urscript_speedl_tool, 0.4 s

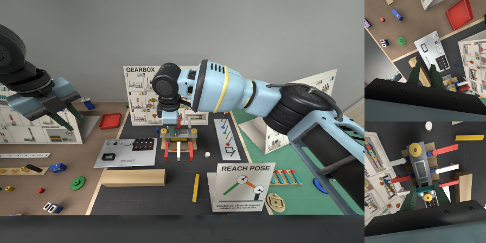R -38 381 296, 0 100 1, 0 1 -100, 43. L -328 283 239, 1 100 0, 60 -1 80, 24. Base. Head 0 49. Camera 1308, 0 76 66, 100 0 0

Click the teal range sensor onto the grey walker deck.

speedl(in_tool([0.000, -0.001, -0.032, 0.00, 0.00, 0.00]), a=5) # right
rq_move(178) # right
speedl(in_tool([0.000, 0.000, 0.000, 0.00, 0.00, 0.00]), a=5) # left
rq_move(199) # left
set_base([0.000, 0.000, 0.000])
set_head([0.00, 0.00])
